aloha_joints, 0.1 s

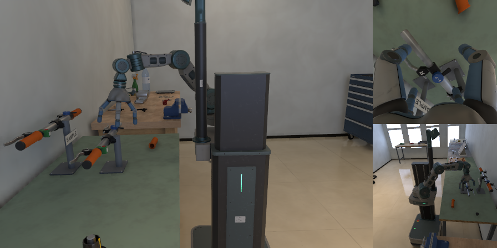R joints -45 -68 31 70 -3 71 -78, -20 567 179, -7 13 -99, -97 -23 4, 146, tips 0 -82 158, 83 0 158, 0 82 158, -83 0 158. Torso joints 587. Base. Camera -1314 215 496, 97 1 -26, 1 -100 -2
[-0.784, -1.184, 0.536, 1.222, -0.050, 1.238, -1.360, 0.91, 0.000, -0.082, 0.158, 0.083, 0.000, 0.158, 0.000, 0.082, 0.158, -0.083, 0.000, 0.158, 0.587, 0.000, 0.000, 0.000]

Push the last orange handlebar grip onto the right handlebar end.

[-0.711, -1.295, 0.468, 1.325, 0.055, 1.148, -1.446, 0.80, 0.000, -0.072, 0.158, 0.072, 0.000, 0.157, 0.000, 0.072, 0.157, -0.072, 0.000, 0.157, 0.587, 0.000, 0.000, 0.000]
